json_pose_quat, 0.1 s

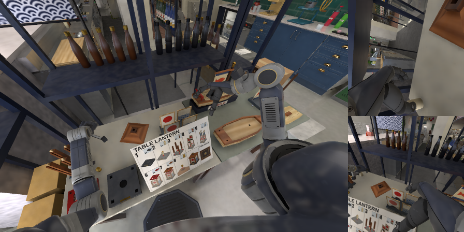R 423 -242 389, -9 49 -87, 99 17 0, 96, tips 15 -12 123, 24 105 124, 6 106 125, -10 40 67, -22 39 60. L 613 390 112, 16 55 -82, -96 28 0, 64, tips 15 -8 124, 24 -86 126, 6 -86 125, -10 -40 66, -21 -39 60. Base. Head -15 51. Camera 107 -21 753, 61 -17 -78, -27 -96 0
{"right": {"position": [0.423, -0.242, 0.389], "rotation": [0.200, -0.622, -0.739, -0.165], "gripper": 0.096, "thumb": [0.015, -0.012, 0.123], "index": [0.024, 0.105, 0.124], "middle": [0.006, 0.106, 0.125], "ring": [-0.010, 0.040, 0.067], "little": [-0.022, 0.039, 0.060]}, "left": {"position": [0.613, 0.390, 0.112], "rotation": [0.240, -0.571, 0.764, 0.179], "gripper": 0.064, "thumb": [0.015, -0.008, 0.124], "index": [0.024, -0.086, 0.126], "middle": [0.006, -0.086, 0.125], "ring": [-0.010, -0.040, 0.066], "little": [-0.021, -0.039, 0.060]}, "base": [0.000, 0.000, 0.000], "head": [-0.270, 0.888]}

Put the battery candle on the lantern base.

{"right": {"middle": [0.005, 0.106, 0.125], "ring": [-0.010, 0.040, 0.066], "little": [-0.021, 0.039, 0.060]}, "left": {"position": [0.613, 0.392, 0.112], "rotation": [0.239, -0.574, 0.762, 0.180], "thumb": [0.015, -0.007, 0.124], "index": [0.024, -0.087, 0.126], "ring": [-0.010, -0.041, 0.066]}}
